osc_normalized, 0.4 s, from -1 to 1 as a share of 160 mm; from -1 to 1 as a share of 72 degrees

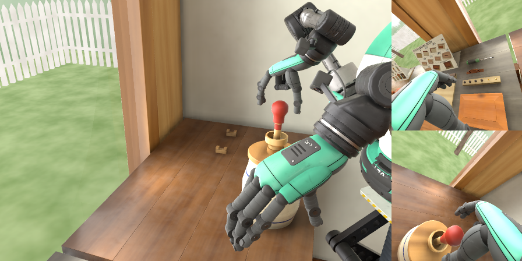R 362 -137 343, 0 -1 -100, 59 -80 1, 85, tips 13 -2 124, 24 96 125, 6 99 126, -10 41 63, -22 39 56. L 539 280 338, 0 0 -100, -100 0 0, 96, tips 15 12 123, 21 -106 124, 4 -106 125, -12 -107 122, -28 -104 102. Base. Camera 710 626 652, -16 -89 -42, -98 18 -1

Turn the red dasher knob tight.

[0.005, -0.001, 0.167, 0.000, 0.001, -0.014, -0.88, 0.000, 0.000, 0.000, 0.000, 0.000, 0.000, 0.000, -0.013, 0.000, 0.000, 0.000, 0.000, 0.002, 0.001, 0.007, 0.000, 0.000, 0.000, 0.000, 0.000, 0.000, -1.00, 0.000, 0.000, 0.000, 0.000, 0.000, 0.000, 0.000, 0.000, 0.000, 0.000, 0.000, 0.000, 0.000, 0.000, 0.000, 0.000, 0.000, 0.000]
